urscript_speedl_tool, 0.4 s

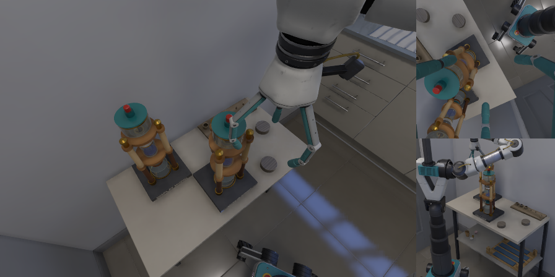R 110 351 226, 2 100 3, -40 3 -92, 109, tips 0 -61 199, 53 30 200, -53 31 200. Base. Camera 835, -3 83 56, 100 4 0

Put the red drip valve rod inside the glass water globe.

speedl(in_tool([0.018, 0.019, 0.000, 0.00, 0.01, -0.02]), a=5)
rq_move(95)
set_thumb([0.000, 0.000, 0.000])
set_index([0.000, 0.000, 0.000])
set_middle([0.000, 0.000, 0.000])
set_base([0.000, 0.000, 0.000])
